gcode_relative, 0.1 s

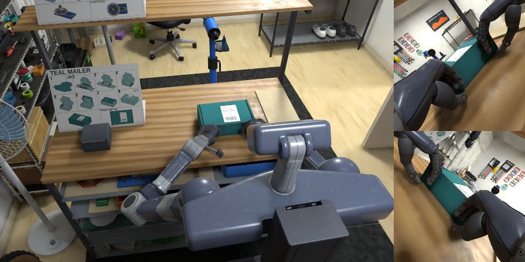R 548 -83 905, 43 28 -86, 72 47 51, 16, tips 15 31 124, 21 62 126, 4 62 126, -12 62 121, -27 64 109. L 551 65 904, 42 -29 -86, -70 49 -51, 15, tips 15 -32 124, 21 -62 125, 4 -62 125, -13 -62 122, -27 -65 109. Base. Camera -402 283 1926, 70 -10 -71, -16 -99 -2

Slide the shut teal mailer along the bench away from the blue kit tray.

T1 G91 G1 X17.4 Y-0.8 Z-0.2 A0.1 B0.0 C-0.2 S16.0
T2 G91 G1 X17.7 Y-1.0 Z-0.2 A-0.2 B0.0 C-0.3 S15.0
